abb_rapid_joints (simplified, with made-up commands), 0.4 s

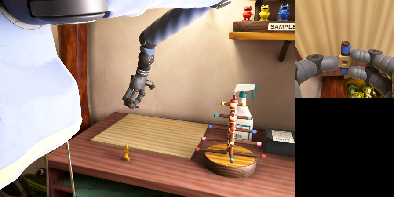R joints 96 19 -117 88 -46 11 -14, 840 59 119, 3 32 -95, -100 8 -1, 15, tips 0 -20 159, 15 18 160, -15 17 160. Torso joints 770. Base. Camera -331 -591 524, 87 42 -27, 43 -90 0
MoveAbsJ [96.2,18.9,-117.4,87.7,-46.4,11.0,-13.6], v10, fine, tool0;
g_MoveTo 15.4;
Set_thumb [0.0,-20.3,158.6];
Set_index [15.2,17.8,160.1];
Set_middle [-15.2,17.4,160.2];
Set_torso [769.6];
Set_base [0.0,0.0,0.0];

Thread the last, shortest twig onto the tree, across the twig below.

MoveAbsJ [99.8,28.6,-114.6,99.4,-50.1,5.0,1.7], v300, fine, tool0;
g_MoveTo 0.5;
Set_thumb [0.0,-17.3,157.6];
Set_index [15.2,14.8,159.1];
Set_middle [-15.2,14.4,159.2];
Set_torso [771.9];
